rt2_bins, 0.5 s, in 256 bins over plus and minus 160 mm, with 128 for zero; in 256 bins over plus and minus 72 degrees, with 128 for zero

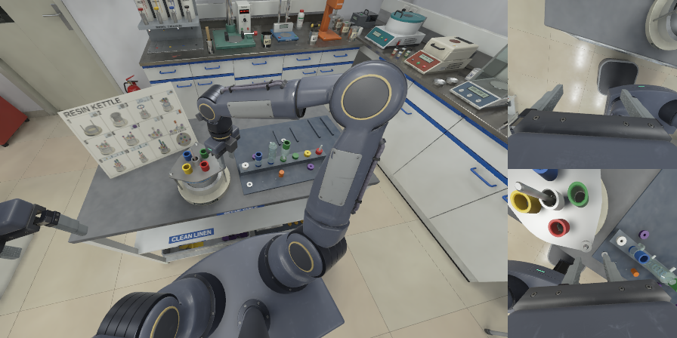R 418 -77 185, 0 0 -100, 54 -84 -1, 40. L 271 340 286, 0 0 -100, 0 -100 0, 110. Base. Head -22 55. Camera 39 -26 659, 53 -22 -82, -37 -93 0

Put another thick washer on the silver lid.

0 112 91 66 128 127 135 162 128 128 128 128 128 128 0 128 128 128 128 128
